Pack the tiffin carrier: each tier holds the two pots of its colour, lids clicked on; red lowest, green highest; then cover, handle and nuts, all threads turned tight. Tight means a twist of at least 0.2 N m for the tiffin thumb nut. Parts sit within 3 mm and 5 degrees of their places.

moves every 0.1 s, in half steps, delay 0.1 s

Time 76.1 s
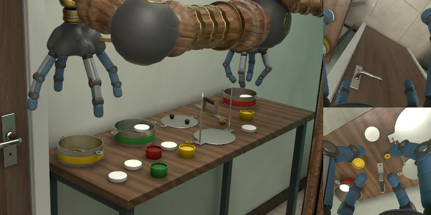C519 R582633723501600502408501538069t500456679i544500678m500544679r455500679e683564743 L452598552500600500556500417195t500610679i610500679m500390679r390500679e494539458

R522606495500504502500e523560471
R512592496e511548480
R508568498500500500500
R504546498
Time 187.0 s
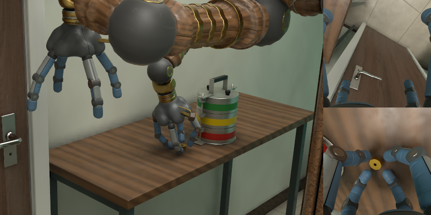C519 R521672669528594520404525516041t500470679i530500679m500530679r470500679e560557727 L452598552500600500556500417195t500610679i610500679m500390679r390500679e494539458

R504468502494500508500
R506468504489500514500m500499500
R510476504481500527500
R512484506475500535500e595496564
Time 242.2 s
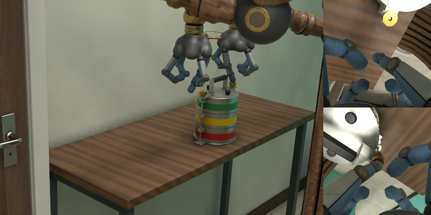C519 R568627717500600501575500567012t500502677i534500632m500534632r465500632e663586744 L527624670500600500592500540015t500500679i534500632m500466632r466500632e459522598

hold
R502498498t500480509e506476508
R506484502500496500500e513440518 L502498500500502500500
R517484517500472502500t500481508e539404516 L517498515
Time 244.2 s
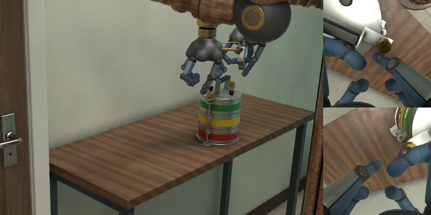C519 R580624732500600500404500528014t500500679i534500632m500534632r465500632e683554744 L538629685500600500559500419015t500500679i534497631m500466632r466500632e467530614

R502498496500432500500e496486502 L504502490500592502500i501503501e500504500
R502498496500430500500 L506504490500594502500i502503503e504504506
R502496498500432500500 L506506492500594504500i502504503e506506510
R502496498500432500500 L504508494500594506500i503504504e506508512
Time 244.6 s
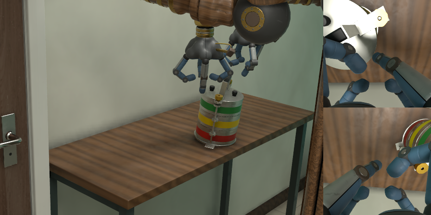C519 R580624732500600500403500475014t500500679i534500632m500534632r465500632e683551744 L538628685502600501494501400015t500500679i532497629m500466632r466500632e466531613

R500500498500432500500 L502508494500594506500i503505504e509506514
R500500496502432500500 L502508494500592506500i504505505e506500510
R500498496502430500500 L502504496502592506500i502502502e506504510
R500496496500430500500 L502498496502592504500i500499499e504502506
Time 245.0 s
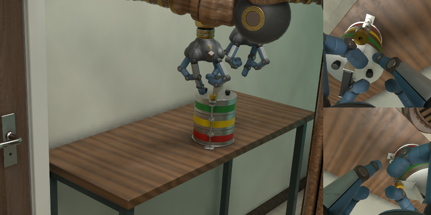C519 R580624732500600500430500429014t500500679i534500632m500534632r465500632e683549744 L538629685501600500430501428014t500500679i535502634m498466631r466500632e466533613

R500498496500432500500 L504500494500592502500
R502498496500432500500 L506504492498592502500i499498499m503499502e504506508
R502498498500432500500 L506506492498594504500m504498503e509506514
R502498498502430500500 L506508494500596506500m504498504e511504516
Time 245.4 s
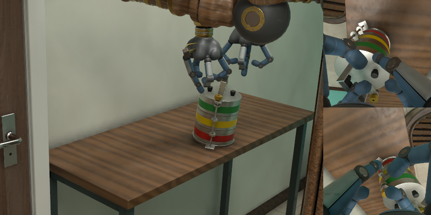C519 R580624732500600500476500403014t500500679i534500632m500534632r465500632e683548744 L537628685502600500401502489012t500500679i535500632m496468629r466500632e465533612

R502498498502428500500 L506508496500598506500m505497505e511504516
R500498496500428500500 L506506496502598506500m505496505e506502510
R500498496500430500500 L506506494502596506500m505496505
R500498496500430500500 L504504496502596504500m501498501e506502510
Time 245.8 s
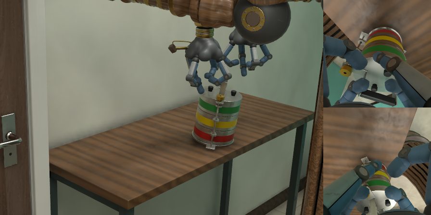C519 R580624732500600500537500407014t500500679i534500632m500534632r465500632e683546744 L537630685501600499425501566019t500504681i534500632m502465634r466500632e466535613

R502496498500428500500 L506496500502596502500t500495498m498500499
R502498498500428500500 L508496500502594502500m497501498e504500506
R502500498500430500500e494492500 L510502496500596502500t500499500e506504510
R502498496500428500500 L508506492500598504500r497497503e506504510
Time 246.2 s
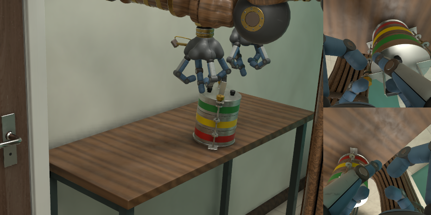C519 R580624732500600500576500436014t500500679i534500632m500534632r465500632e683545744 L538628686502600501478500598015t500499679i534500632m500465633r468503629e465535613

R500496496500428500500 L506508492500596506500t500501500r497496504e506502510
R500498496500430500500 L506508492500596506500t500497498r496496505e506504510
R500498498502440500500 L506508492500582506500t500499499r496496505e509504514
R500498498500468500500 L504506492500544506500t500503501r495496505e508496512
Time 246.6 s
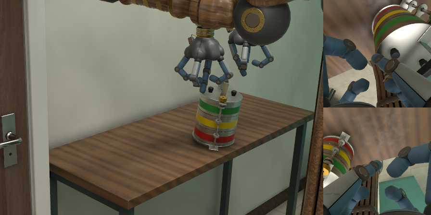C519 R580624732500600500599500484014t500500679i534500632m500534632r465500632e683543744 L538629686502600500548499588013t500497678i534500632m500465633r467500631e465536613

L502500496r499500501e504496506
Lt500502501r501502499
hold
Lr501501498
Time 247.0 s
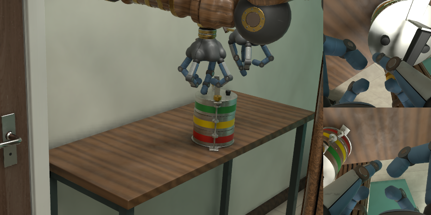C519 R580624732500600500600500493014t500500679i534500632m500534632r465500632e683543744 L539629685500600500558500581015t500500679i534500632m500465633r465499633e466536614

hold
R500498496
hold
hold
R500498496 L500482496
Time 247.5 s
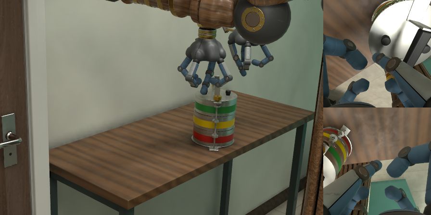C519 R580624732500600500600500493014t500500679i534500632m500534632r465500632e682543744 L539629685500600500558500582015t500500679i534500632m500465633r465500632e466535614

R500496496 L500466496500498500500
R500494496 L502464496500486500500
R500494496 L502470496500470500500e502482500
R498494496 L502476496500450500500e502482500
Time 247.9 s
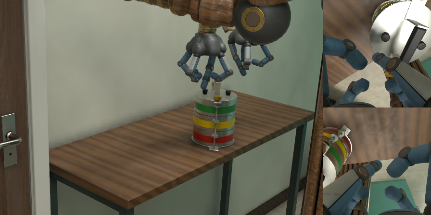C519 R580624732500600500600500493014t500500679i534500632m500534632r465500632e682542745 L539623685500600500551500586015t500500679i534500632m500465633r465500632e466531613

R496494498 L502482496500434500500e502484500
R494494498 L502486496500428500500e502486500
R494492498 L502488494500426500500e502488500
R494492496 L502488494500424500500e502488500
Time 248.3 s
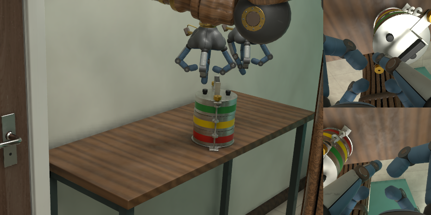C519 R579623732500600500600500492014t500500679i534500632m500534632r465500632e681542745 L539620685500600500510500599015t500500679i534500632m500465633r465500632e466528613

R492492496 L504488494500424500500e502486500
R490494498 L504488494500424500500e502488500
R490494498 L504490492500424500500e504488502
R488494498 L504490492500424500500e504488502
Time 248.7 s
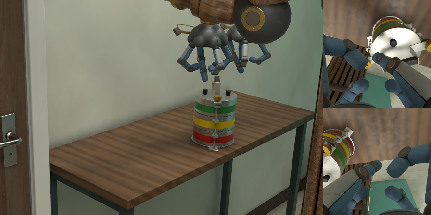C519 R577622732500600500600500493014t500500679i534500632m500534632r465500632e679541746 L540617684500600500453500588015t500500679i534500632m500465633r465500632e467525613

R488494498 L506490492500424500500e504488502
R486494499 L506492492500424500500e504488502
R486494499502502502500 L506494492500424500500e504488502
R484494499 L506494492500424500500e504488502
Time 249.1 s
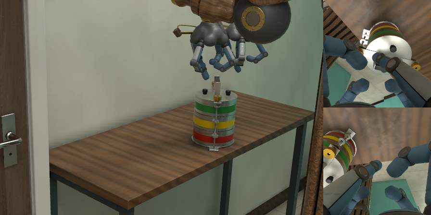C519 R573620733500600500600500492014t500500679i534500632m500534632r465500632e676541747 L541615683500600500408500540015t500500679i534500632m500465633r465500632e468520613

R484496499 L506494490500426500500e506486502
R482496499 L506496490500426500500e506484502
R480496499 L508496490500424500500e506484502
R480496499500502500500 L508496490502424500500e506486502
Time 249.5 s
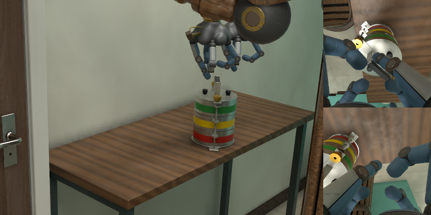C519 R570620733500600500600500492014t500500679i534500632m500534632r465500632e673541748 L542615682500600500401500490015t500500679i534500632m500465633r465500632e469517612

R480496499 L506498490500424500500e504486500
R480496499 L506500490500424500500e506490504
R482496499 L508500490500424500500e506490504
R482498499 L508500490500424500500e506486502
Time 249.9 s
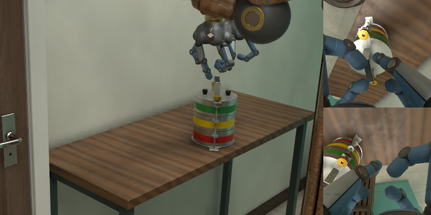C519 R566620734500600500600500491014t500500679i534500632m500534632r465500632e668541750 L543615680499600500423500436015t500500679i534500632m500465633r465500632e470513613

R482498499 L506500490500424500500e496508500
R484498499500502500500 L506500490500424500500e490526500
R484500499 L506502490500424498500e494514500
R484500499 L506502490502426500500e502496502
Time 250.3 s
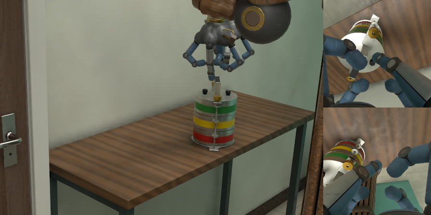C519 R561620734500600500599500490014t500500679i534500632m500534632r465500632e663541752 L545615678500600500479500402015t500500679i534500632m500465633r465500632e470513613

R486500499 L506502490502426500500e506488502
R490500496 L508504490500424500500e508488504
R490500496 L508504490500424500500e498514504
R490502498 L506504490500424500500e488532500
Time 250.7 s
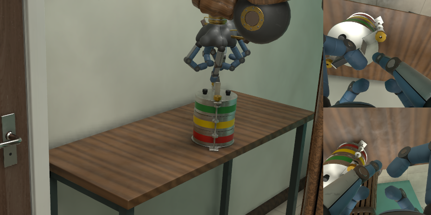C519 R558620734500600500599500490014t500500679i534500632m500534632r465500632e661541752 L546616677500600500530500405015t500500679i534500632m500465633r465500632e472511613

R490502498 L504504490500424500500e492518500
R490502498 L506506490500424500500e500498502
R494502498 L508506490502424500500e506490504
R496504496 L510506490502424500500e506490504
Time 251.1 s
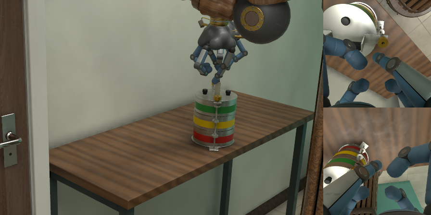C519 R556621735500600500599500490014t500500679i534500632m500534632r465500632e658542753 L547617676500600500578500438015t500500679i534500632m500465633r465500632e471513613

R498502496 L510506490500426500500e504494504
R498502496 L506508490500430500500e504496504
R498502498 L506510490500440500500e504494504
R498502498 L506514490500460500500e504500506
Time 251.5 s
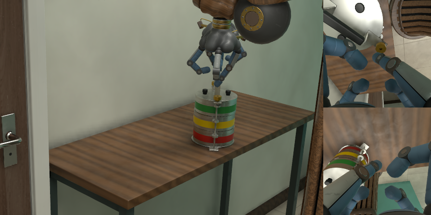C519 R555622735500600500599500490014t500500679i534500632m500534632r465500632e657542753 L549619674499600500600501490015t500500679i534500632m500465633r465500632e472511614

L508518490500480500500e502508508
L506512492502492500500
hold
hold
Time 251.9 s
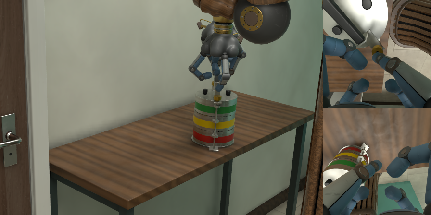C519 R555622735500600500599500490014t500500679i534500632m500534632r465500632e657543753 L550623673499600500599501511015t500500679i534500632m500465633r465500632e473511616

hold
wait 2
R502498496
hold
hold
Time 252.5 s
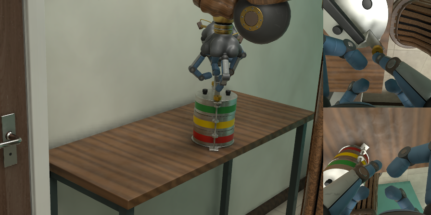C519 R555622735500600500599500490014t500500679i534500632m500534632r465500632e657543753 L550623673499600500599501511015t500500679i534500632m500465633r465500632e473511615

hold
L500510498500490498500
L498520498498482498500
L500526498500488500500
L504528498500502500500
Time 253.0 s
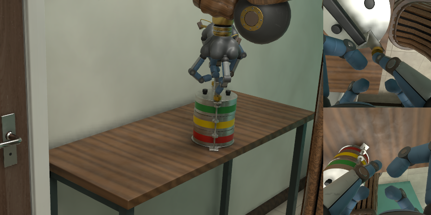C519 R555622735500600500599500490014t500500679i534500632m500534632r465500632e657543753 L550625673500600499598500517015t500500679i534500632m500465633r465500632e473513616

L502520496500540500500e500516508
L496518494500576500500t500505503e496518502
L494516494500592500500t500508504e492524500
L492516496500596500500t500509505e492524500
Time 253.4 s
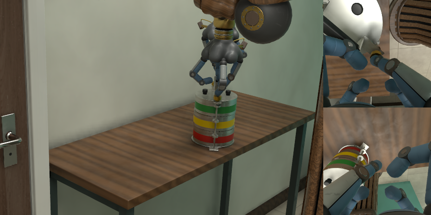C519 R556622734500600500599500490014t500500679i534500632m500534632r465500632e657543753 L551627673501600500598499480009t500494675i534500632m500465633r465500632e473515617

L492516498500596500500t500510506e494524502
L492516498500594500500t500508505e494526502
L492516498500594500500t500510506e496522502
L494518498500596502500t500512506e494524502
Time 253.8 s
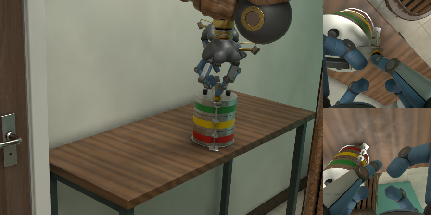C519 R555622734500600500599500490014t500500679i534500632m500534632r465500632e657543753 L551627672501600500567500426011t500496676i534500632m500465633r465500632e471517616

L494518500500596502500t500512506e496524504
L494520500500594500500t500513506e496524504
L494520500500592500500t500512507e498518504
L494520500500592502500t500511506e496522504
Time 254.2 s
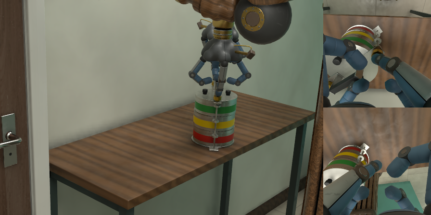C519 R555622734500600500599500490014t500500679i534500632m500534632r465500632e657543753 L550627672501600500500500400013t500498677i534500632m500465633r465500632e470519615

L494520500500592502500e496524504
L494520502500592502500t500513507e496520504
L494520504502592500500t500514507e498520504
L494520504502592500500t500515507e500516504
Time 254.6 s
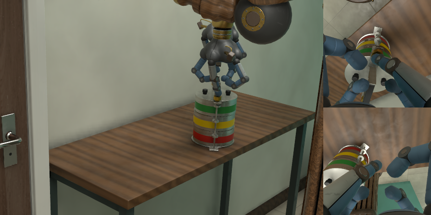C519 R555622734500600500599500490014t500500679i534500632m500534632r465500632e657543753 L550627672501600499429500430012t500497677i534500632m500465633r465500632e469522615

L494520504502590502500t500515507e500518506
L496520506502590502500t500516508e498522506
L498520506502592500500t500516508e500518506
L498520506502592500500t500517508e500518506
